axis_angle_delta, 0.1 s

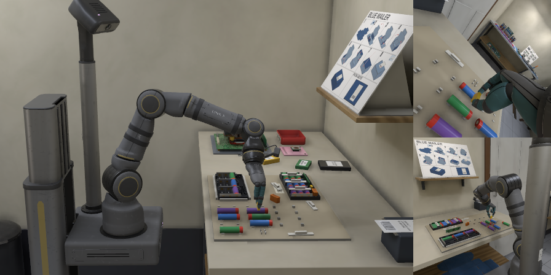R 470 -127 70, 0 0 -100, -1 -100 0, 6, tips 13 27 104, 13 55 105, 5 37 53. Base. Camera 264 -1561 668, 4 96 -27, 100 -3 1

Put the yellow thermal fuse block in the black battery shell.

position: -0.7 7.8 0.1; rotation: 0.34 0.87 -0.35 0.3; gripper: 0.0; thumb: 0.0 1.0 -0.3; index: 0.1 -1.1 -0.3; middle: 0.0 0.0 0.0
base: 0.0 0.0 0.0
